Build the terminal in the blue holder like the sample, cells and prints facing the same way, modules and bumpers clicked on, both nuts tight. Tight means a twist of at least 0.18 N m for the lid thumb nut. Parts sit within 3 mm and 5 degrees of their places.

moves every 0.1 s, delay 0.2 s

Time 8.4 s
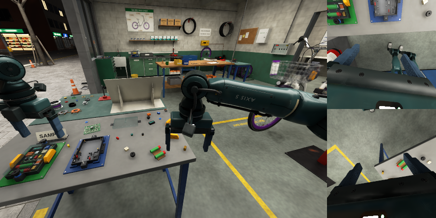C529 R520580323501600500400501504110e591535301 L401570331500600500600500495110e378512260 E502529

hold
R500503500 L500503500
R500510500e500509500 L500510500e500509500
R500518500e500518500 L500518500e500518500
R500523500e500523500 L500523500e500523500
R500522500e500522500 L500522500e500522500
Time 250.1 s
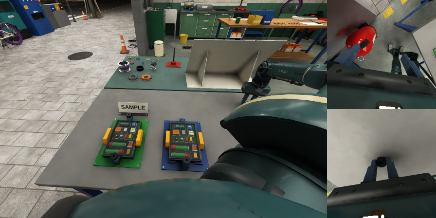C544 R619620380499600499405500530025e610540310 L359565248500600500581500558110e386507178 E463544

R500493500
R499484499500499500500
R493471497500493500500
R484463494500486500500
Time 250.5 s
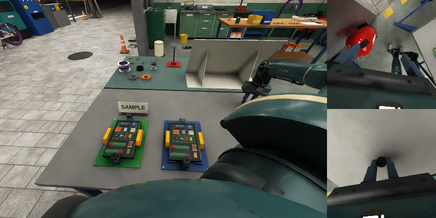C544 R619618380500600499405500530025e610540310 L359565248500600500581500558110e386507178 E463544

R469465489500481500500
R454473483500478500500e509496483
R446483481499477500500e507500485
R443491480499478500500
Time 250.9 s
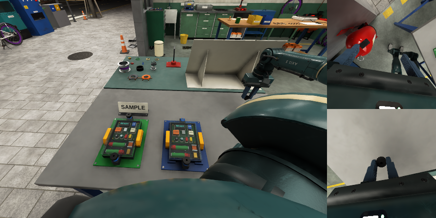C544 R610604377500600500400500509025e613537304 L359565248500600500581500558110e386507178 E463544

R442497480499478500500
R441500479500478500500
R441501479500477501500
R441501479499477501500
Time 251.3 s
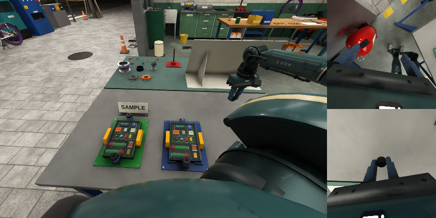C544 R585600368501600499403501476025e615537300 L359565248500600500581500558110e386507178 E463544

R441501480499478501500
R441501479499478500500
R442501479499477500500
R442500480500477501500
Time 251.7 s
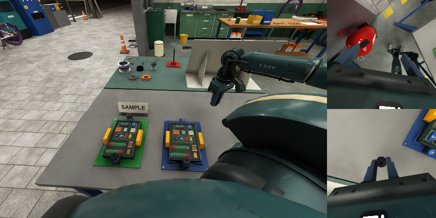C544 R560600359501600499417500445025e613537304 L359565248500600500581500558110e386507178 E463544

R444501480500479501500
R448502481500480500500
R457506485499483500500
R468510489499487500500
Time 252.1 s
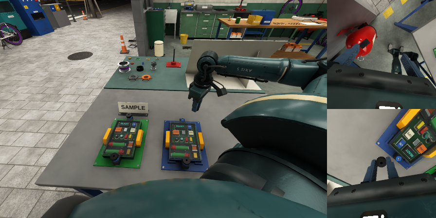C544 R536601351501600500439500421025e605541316 L359565248500600500581500558110e386507178 E463544

R483512494500492500500
R494511498
R500508500500499501500
R501505500
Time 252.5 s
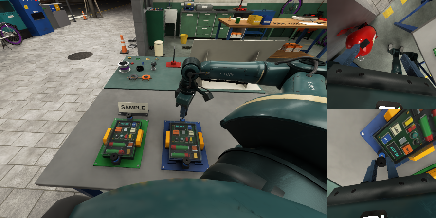C544 R525605347501600499453500412025e597545326 L360565248500600500581500558110e386507178 E463544

hold
R500501500
hold
hold
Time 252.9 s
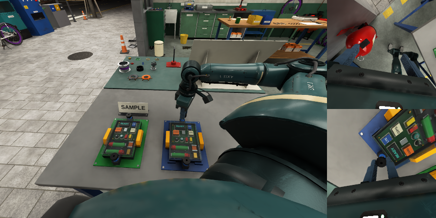C544 R525607347500600499454499411025e597545325 L359565248500600500581500558110e386507178 E463544

hold
hold
hold
hold
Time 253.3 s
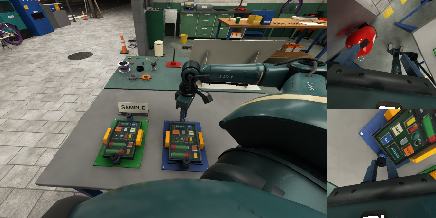C544 R525607347500600499454499411025e597545326 L359565248500600500581500558110e386507178 E463544

R498502500
R497503499
R498504499
R500504500
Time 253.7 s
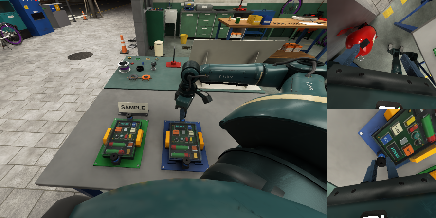C544 R524607346500600499454499411025e596545326 L359565248500600500581500558110e386507178 E463544

R500505500
R500505500
R500504500
R500504500500499500500
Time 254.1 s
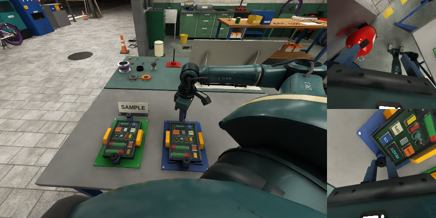C544 R524609346500600499453500411025e596546326 L359565248500600500581500558110e386507178 E463544

hold
hold
hold
hold
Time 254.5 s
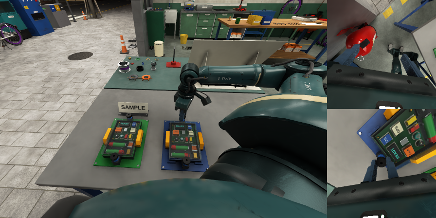C544 R524609347501600500454500411025e596546326 L359565248500600500581500558110e386507178 E463544

hold
hold
hold
R499501500
